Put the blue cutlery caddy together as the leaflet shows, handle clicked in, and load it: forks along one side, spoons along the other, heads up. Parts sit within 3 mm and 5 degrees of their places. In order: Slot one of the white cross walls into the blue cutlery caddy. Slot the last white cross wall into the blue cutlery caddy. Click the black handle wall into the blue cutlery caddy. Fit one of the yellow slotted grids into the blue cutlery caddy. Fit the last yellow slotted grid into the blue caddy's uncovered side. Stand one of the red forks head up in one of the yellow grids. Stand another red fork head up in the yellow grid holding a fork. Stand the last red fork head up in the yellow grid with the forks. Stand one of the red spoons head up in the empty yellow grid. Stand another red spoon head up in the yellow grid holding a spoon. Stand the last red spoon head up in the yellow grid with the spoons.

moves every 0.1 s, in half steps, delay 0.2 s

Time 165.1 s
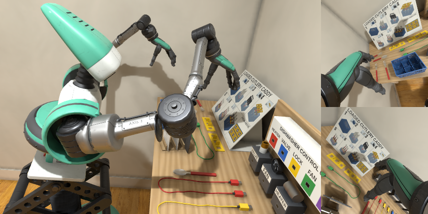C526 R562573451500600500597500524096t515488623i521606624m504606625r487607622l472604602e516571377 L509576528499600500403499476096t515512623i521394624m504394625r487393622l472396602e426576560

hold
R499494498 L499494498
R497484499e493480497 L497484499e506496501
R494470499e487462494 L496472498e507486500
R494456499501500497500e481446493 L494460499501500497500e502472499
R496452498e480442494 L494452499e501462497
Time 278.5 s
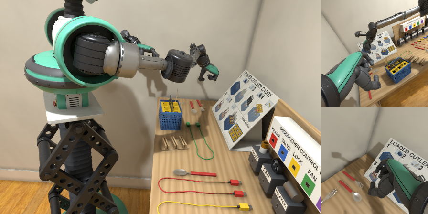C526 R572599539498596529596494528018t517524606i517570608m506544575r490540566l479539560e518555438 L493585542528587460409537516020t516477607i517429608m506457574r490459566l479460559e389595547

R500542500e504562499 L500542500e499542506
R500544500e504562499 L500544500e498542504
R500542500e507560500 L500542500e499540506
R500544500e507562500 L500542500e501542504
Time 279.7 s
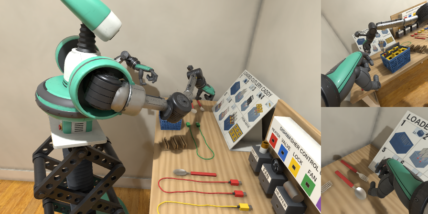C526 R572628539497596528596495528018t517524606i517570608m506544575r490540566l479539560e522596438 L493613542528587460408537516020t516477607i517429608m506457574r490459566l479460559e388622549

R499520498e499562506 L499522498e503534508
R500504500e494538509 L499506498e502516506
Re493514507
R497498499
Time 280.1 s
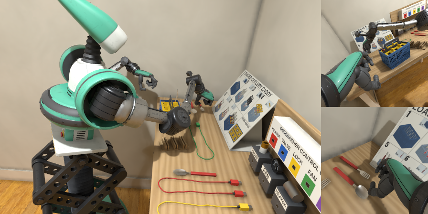C526 R572635539498596529596494528018t517524606i517570608m506544575r490540566l479539560e522610439 L493620542528587460408537516020t516477607i517429608m506457574r490459566l479460559e388631551

hold
hold
R504506507498504501500
R505508516497510502500
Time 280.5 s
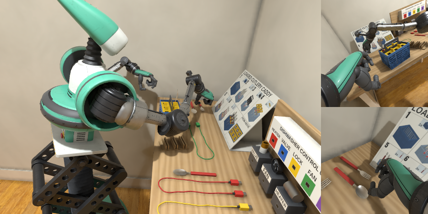C526 R572634538498596529596494528018t517524606i517570608m506544575r490540566l479539560e521612440 L493619542529587460409537516020t516477607i517429608m506457574r490459566l479460559e388631551

R507510526494520506500e490464543
R509514532493526507500e487448556
R510510530494524506500e483448554
R508508519495518503500e482460543
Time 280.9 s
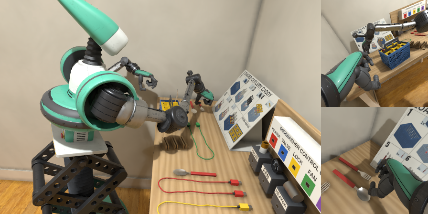C526 R573635541498596527598496521018t517524606i517570608m506544575r490540566l479539560e520609445 L493620542528587460408537516020t516477607i517429608m506457574r490459566l479460559e388631551

R505504508498510501500e491478523
hold
hold
R500500500500500500500
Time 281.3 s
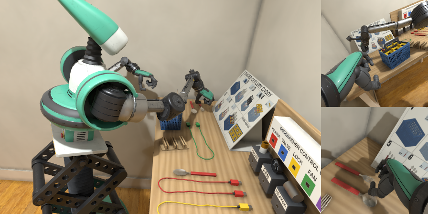C526 R575637546498597524600500508018t517524606i517570608m506544575r490540566l479539560e517600453 L493620542528587460408537516020t516477607i517429608m506457574r490459566l479460559e388631551

hold
hold
R498508497
R499518496500502500500
